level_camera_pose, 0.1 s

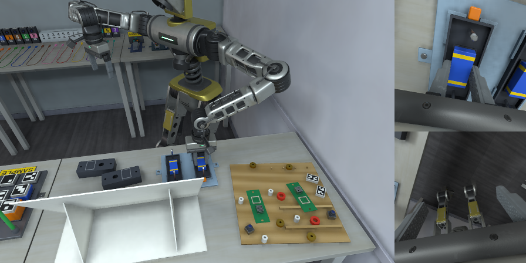R -397 462 968, 0 100 0, -74 0 67, 110. L -2 737 714, 0 100 0, -99 0 -15, 30. Base. Camera 772, -2 63 77, 100 2 0
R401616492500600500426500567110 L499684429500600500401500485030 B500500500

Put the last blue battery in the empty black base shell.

L499685429500600500401500485040
